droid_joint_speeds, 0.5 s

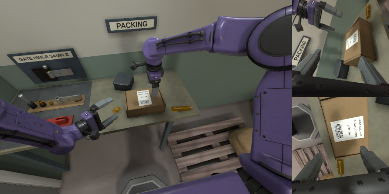R joints 140 10 29 89 -9 -73 144, 540 -129 197, 0 0 -100, 100 -1 0, 94. L joints 143 10 3 138 -79 82 76, 453 81 182, 61 -77 -17, -26 0 -97, 94. Torso joints 718. Base. Camera 126 -15 630, 63 -12 -77, -19 -98 0

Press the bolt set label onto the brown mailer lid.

done
